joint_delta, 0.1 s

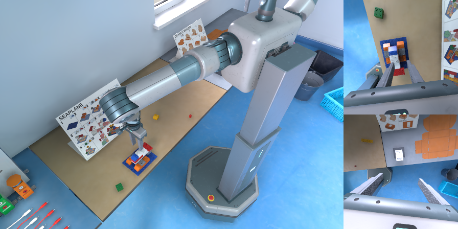R joints -4 124 8 123 121 -75 33, 413 -438 550, 0 0 -100, 0 -100 0, 128. L joints 59 95 -117 119 -124 41 -37, 235 560 107, 0 0 -100, 97 24 0, 45. Torso joints 887. Base. Camera -468 846 1168, 54 -40 -74, -59 -80 0

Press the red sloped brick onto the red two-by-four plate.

R501500500500500500500500 L511413527541463582616503 B500500500
